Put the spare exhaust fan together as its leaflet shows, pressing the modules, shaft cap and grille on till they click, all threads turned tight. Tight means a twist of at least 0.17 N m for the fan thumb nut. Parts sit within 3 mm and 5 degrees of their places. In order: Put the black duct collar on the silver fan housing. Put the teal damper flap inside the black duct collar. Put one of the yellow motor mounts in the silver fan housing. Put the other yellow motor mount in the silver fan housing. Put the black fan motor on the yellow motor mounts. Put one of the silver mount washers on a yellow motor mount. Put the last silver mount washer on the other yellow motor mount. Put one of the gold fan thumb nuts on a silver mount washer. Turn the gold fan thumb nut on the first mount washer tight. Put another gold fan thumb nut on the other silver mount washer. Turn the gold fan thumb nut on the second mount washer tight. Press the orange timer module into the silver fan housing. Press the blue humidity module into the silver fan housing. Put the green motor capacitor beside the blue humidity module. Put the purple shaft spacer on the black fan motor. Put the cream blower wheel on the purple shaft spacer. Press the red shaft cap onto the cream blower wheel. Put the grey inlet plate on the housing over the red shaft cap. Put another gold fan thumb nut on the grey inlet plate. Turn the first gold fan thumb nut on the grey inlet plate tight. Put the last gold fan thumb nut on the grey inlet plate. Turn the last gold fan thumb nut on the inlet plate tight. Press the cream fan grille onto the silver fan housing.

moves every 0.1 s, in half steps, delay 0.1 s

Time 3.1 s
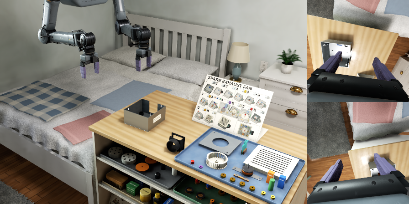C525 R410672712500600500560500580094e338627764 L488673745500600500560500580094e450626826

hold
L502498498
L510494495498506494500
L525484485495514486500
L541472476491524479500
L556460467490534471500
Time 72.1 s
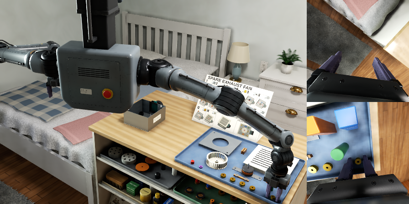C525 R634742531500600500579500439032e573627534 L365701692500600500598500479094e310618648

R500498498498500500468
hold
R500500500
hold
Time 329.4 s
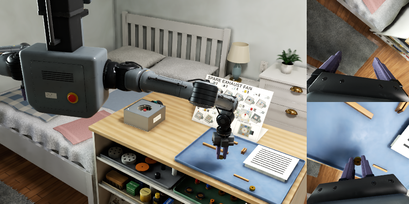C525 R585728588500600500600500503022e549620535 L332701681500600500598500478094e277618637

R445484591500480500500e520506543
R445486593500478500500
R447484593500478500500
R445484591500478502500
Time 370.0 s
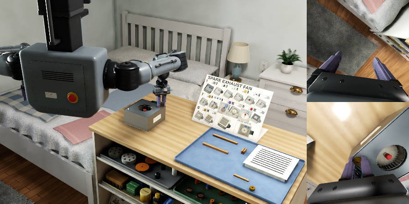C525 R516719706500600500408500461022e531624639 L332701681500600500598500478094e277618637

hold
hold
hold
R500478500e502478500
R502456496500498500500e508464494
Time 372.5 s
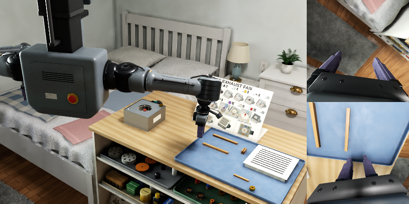C525 R567721622500600500471500404032e557625555 L332701681500600500598500478094e277619637

R555514413500474500500
R555516413498472500500
R557514413500472500500
R557514411500474498500
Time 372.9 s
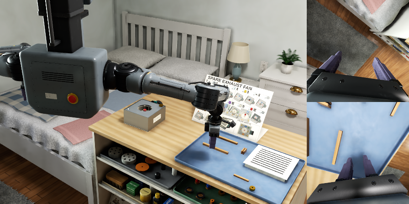C525 R580724602499600500491500400032e552626542 L332701681500600500598500478094e277619637

R555514411500474498500
R555514413500472500500e487498475
R555514413500472500500e491500481
R555514413500474498500e493494486
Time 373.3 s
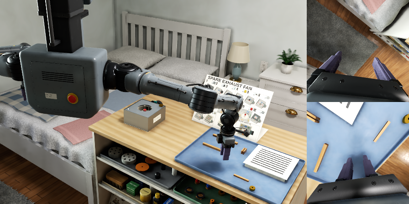C525 R592727583499600500511500401032e548626534 L332701681500600500598500478094e277619637

R555514411498474498500e496492494
R555512411498472500500e502494504
R555514415500472500500
R555516415500474498500
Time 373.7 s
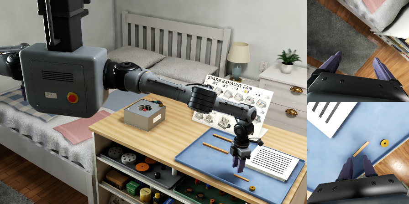C525 R604731563499600499532500405032e548624533 L332701681500600500598500478094e277618637

R551518421500476498500
R542520434500480500500
R524512463500488500500
R509504488
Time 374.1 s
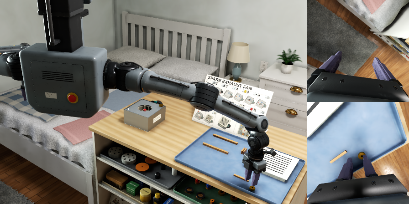C525 R614735546499600500548500412032e551625539 L332701681500600500598500478094e277618637

hold
hold
R500512500
R500524500500500498500
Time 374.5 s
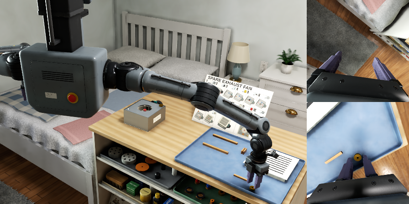C525 R615735544500600500550500413032e552625540 L332701681500600500598500478094e277618637

R500528502
R500526500
hold
R502504500
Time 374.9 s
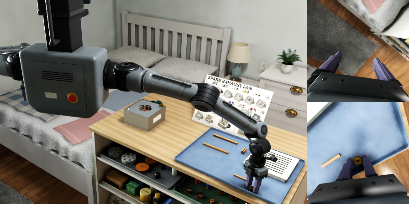C525 R615741544500600500550500413032e552627542 L332701681500600500598500478094e277618637

hold
R500500500500500500468
hold
hold
hold
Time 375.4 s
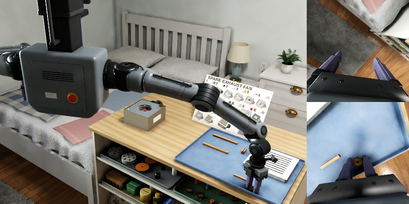C525 R616741544500600500550500413032e553627543 L332701681500600500598500478094e277618637

hold
hold
hold
hold
R496476502
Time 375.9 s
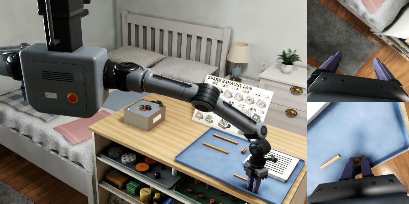C525 R616741544500600500550500413022e553627543 L332701681500600500598500478094e277618637

R490456507500496500500e486484465
R470456528500486500500
R447470555500476502500
R430478568500470502500
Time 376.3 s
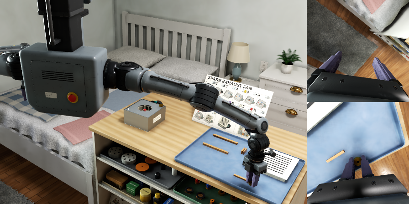C525 R611733549501600500556499417022e548622534 L332701681500600500598500478094e277618637

R426482574500468500500e480484463
R426484574500468500500e483490473
R426486574500468502500e491494485
R426486574500468502500
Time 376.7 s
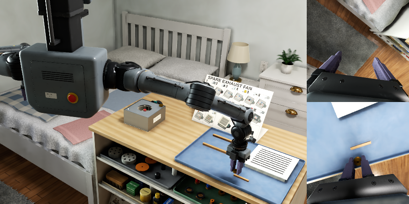C525 R597730563501600500572499431022e545620528 L332701681500600500598500478094e277618637

R426486576502468500500
R424486574500468500500
R424486574500468502500e509502515
R426484576500468502500e511508519
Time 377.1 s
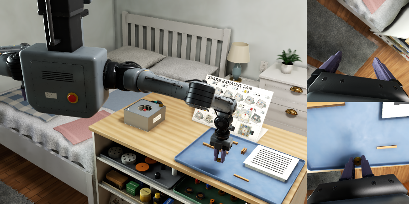C525 R578726581501600500589499454022e545618529 L332701681500600500598500478094e277618637

R426484574500466502500
R426486572500466500500
R426486574502468500500
R426486576500468502500
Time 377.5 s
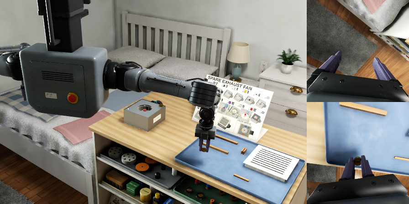C525 R564723596501600500597499475022e548618533 L332701681500600500598500478094e277618637

R426484574500468502500
R426484574500468500500
R424486574500468500500
R424486574500468500500
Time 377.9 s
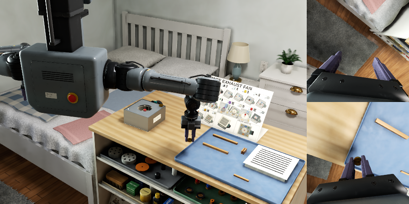C525 R548720612501600500600499499022e554620546 L332701681500600500598500478094e277618637

R426484574500468500500
R426484574500466502500
R426484574500466502500
R426484576500468500500e504502612
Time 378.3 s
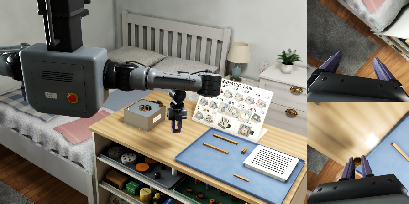C525 R530716631500600501596500528022e559623572 L332701681500600500598500478094e277618637

R426486576500468500500e493498618
R426484574500468500500e485494615
R424486572500468502500e478486613
R424486574502468500500e468466614 Le500500498
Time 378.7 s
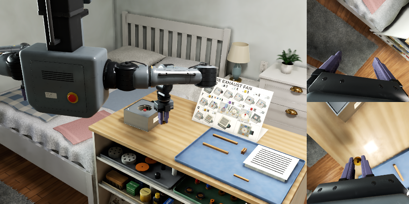C525 R515713645500600500588500548022e558622591 L332701681500600500598500478094e277618637

R426486574502466500500e458452612
R426486574500466500500e450464605
R426490574500468500500e444482597
R424496574500468500500
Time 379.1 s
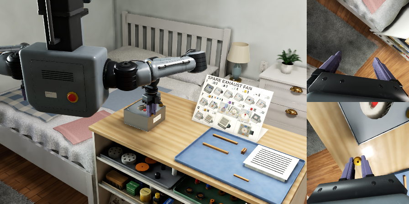C525 R499710662500600501573499568022e549615616 L332701681500600500598500478094e277618637

R424496574500468500500
R426500574500468500500
R424500574502468502500e420478574
R426500574502468502500e418472565
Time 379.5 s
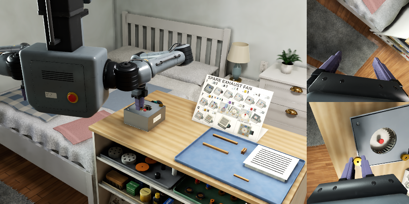C525 R482709679500600500554500584022e535614636 L332701681500600500598500478094e277618637

R432502570502468500500
R449518549500478500500
R470532528500488500500
R489524509
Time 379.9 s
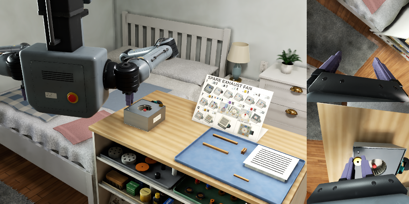C525 R467712694500600500534500594022e516612649 L332701681500600500598500478094e277618637

R498508502
hold
hold
hold
R502502500
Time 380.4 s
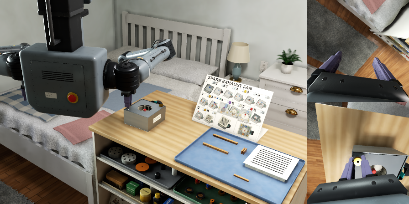C525 R467714695500600501533500594022e516613650 L332701681500600500598500478094e277618637

R502506500
R500508500
R500508500
R500508500
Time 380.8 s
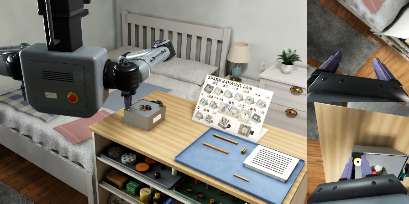C525 R467716695500600501533500594022e516614650 L332701681500600500598500478094e277618637

R500508500
R500506500
R500504500
hold
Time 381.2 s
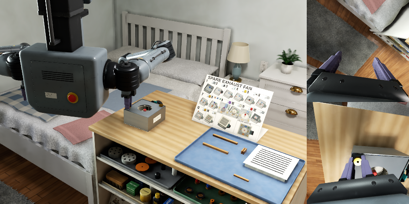C525 R467717695500600501533500594022e516615650 L332701681500600500598500478094e277618637

R500502500
hold
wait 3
R500502500
R500504500
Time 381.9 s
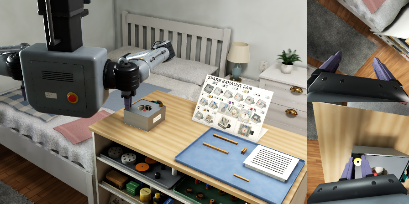C525 R467717695500600501533500594022e516615650 L332701681500600500598500478094e277618637

R500504500
hold
hold
R502502500500542500500
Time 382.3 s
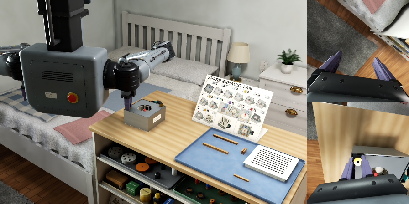C525 R467718695500600501533500594022e516615650 L332701681500600500598500478094e277618637

R502502500500584500500
R502502500500600500500
R502502500500602500500
R502502500500602500500e500502502
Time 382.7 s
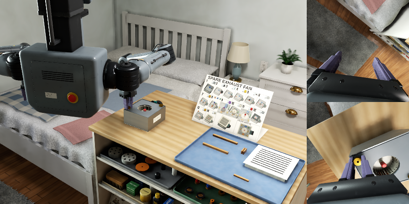C525 R467718695500600501580500560022e517619650 L332701681500600500598500478094e277618637

R502502500500602500500
R502502500500602500500e500500502
R502502500500602500500e498498500
R500502500500600502500e502502500
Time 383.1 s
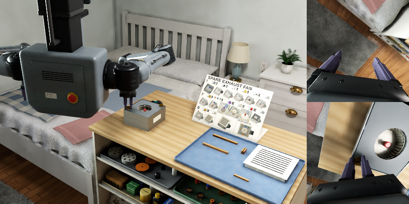C525 R467718695501600500599499487022e517620650 L332701681500600500598500478094e277619637

R500502500500600502500e502498498
R500502500500602500500
R500502500500602500500e500500500
R500502500500602500500e502498500 Le500500502
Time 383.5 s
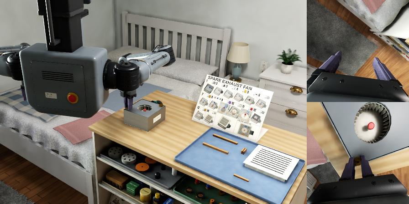C525 R467718695501600500562499421022e517620650 L332701681500600500598500478094e277618637

R500502500500600500500e500498500 Le500500502
R500502500500600500500e502500498 Le500500502
R500502500500600500500e502504498 Le500498500
R500502500500602500500e500500500
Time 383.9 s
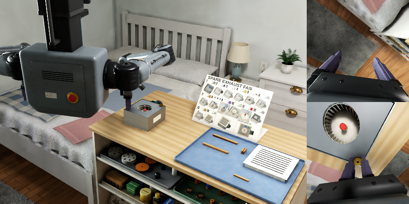C525 R467718695500600499490499401022e516620650 L332701681500600500598500478094e277618637

R500502500500602500500
R500502500502600500500e502498500
R500502500502594500500
R500502502500558500500e500502502
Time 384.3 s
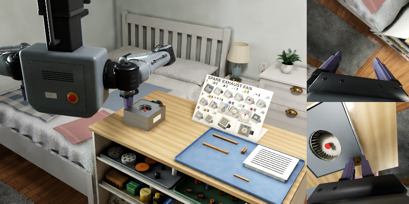C525 R467718694500600500419500442022e517620650 L332701681500600500598500478094e277618637

R500502502500520500500
hold
hold
R500502502500500500510
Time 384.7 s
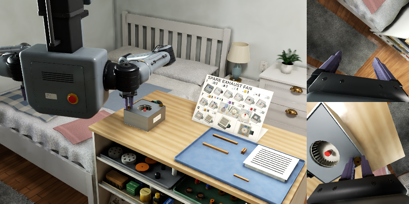C525 R467718694500600499414500449022e517620650 L332701681500600500598500478094e277619637

hold
hold
hold
hold
R500498498500472500500
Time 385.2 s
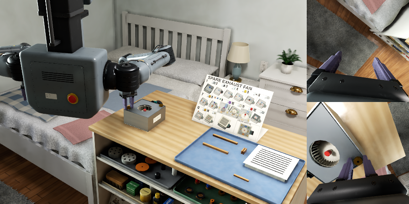C525 R467718695500600499414500450032e517620650 L332701681500600500598500478094e277619637

R500498498500430500500
R500498500500404500500
R500498502502398500500e492470504
R500500500500398500500
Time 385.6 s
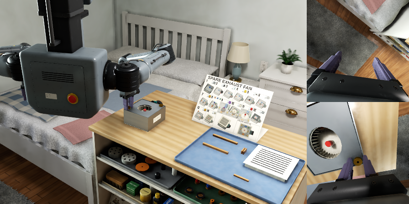C525 R467718695500600499444500417032e516618650 L332701681500600500598500478094e277619637

R500500500500396500500
R500502500500396500500
R500498500500398500500e486468503
R500498502500398500500
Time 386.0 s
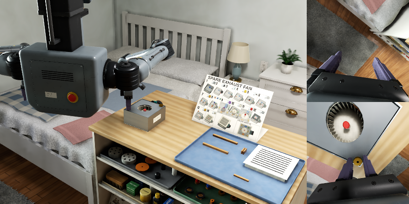C525 R467718694500600500519500402032e514612651 L332701681500600500598500478094e277618637

R500500500500398500500
R500500500500396500500
R500500500500396500500
R500498500500398500500e492488502
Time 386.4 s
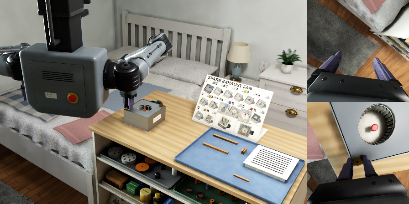C525 R467718695500600500588500453032e510605652 L332701681500600500598500478094e277618637

R500500500500398500500e506504498
R500500500502398500500
R502500500500398500500e500500500
R500500500500396500500
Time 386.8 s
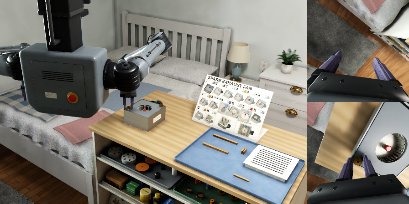C525 R467718695500600500598500518032e510605652 L332701681500600500598500478094e277618637

R500500500500396500500e500500500
R500500500500398500500e506506498
R500502500500398500500e502504500
R500500500500398500500e502504500
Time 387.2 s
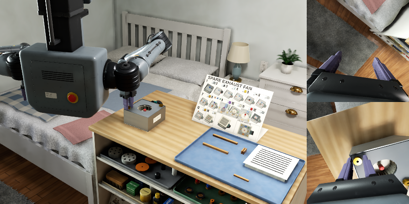C525 R467718695500600500556500583032e510605652 L332701681500600500598500478094e277618637

R500500500500396500500
R500500500500398500500e500500500
R500498500502398500500
R500500500500424500500
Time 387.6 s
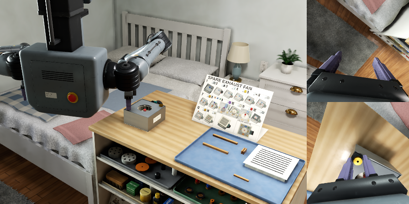C525 R467718695500600500481500598032e510605652 L332701681500600500598500478094e277618637

R500500500500466500500
hold
R500500500500500500468
hold
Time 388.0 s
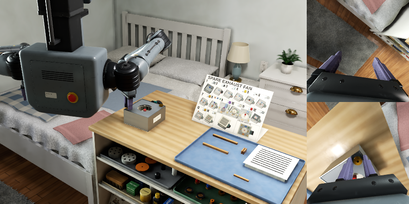C525 R467718695499600500449500586032e509603652 L332701681500600500598500478094e277618637

hold
hold
hold
hold
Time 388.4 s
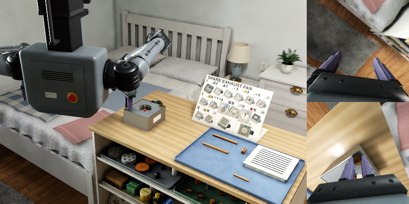C525 R467718695500600500449500586022e509603652 L332701681500600500598500478094e277618637

hold
R500500500500528500500
R500502500500570500500
R500502500500594500500
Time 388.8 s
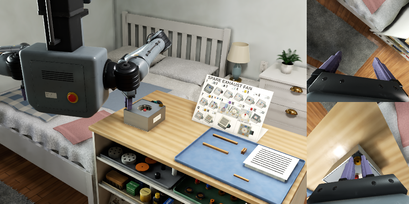C525 R467718695500600500464500593022e509604652 L332701681500600500598500478094e277618637

R500502500500602500500
R500502500500604500500
R500502500500604500500
R500502500500602500500
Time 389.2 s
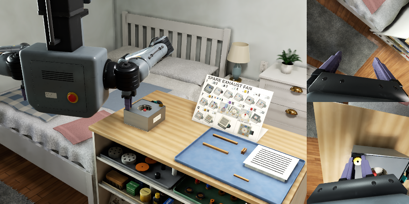C525 R467718695500600500539500592022e513610651 L332701681500600500598500478094e277618637

R500502502500602500500
R500502502500604502500
R500502502502604500500
R500502502500604500500
